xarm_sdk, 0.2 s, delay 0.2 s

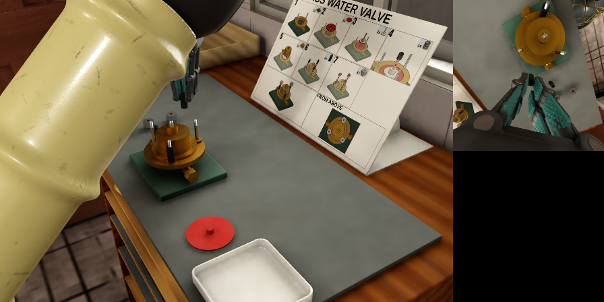R 772 37 1025, 0 0 -100, -46 89 0, 12. Camera 196 -589 1405, 63 57 -53, 65 -76 -5
arm.set_servo_cartesian([771.7, 37.1, 1024.9, 179.9, 0.0, -152.5])
arm.set_gripper_position(92)

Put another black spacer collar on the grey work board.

arm.set_servo_cartesian([795.7, 104.6, 961.9, 180.2, 0.1, -107.0])
arm.set_gripper_position(0)
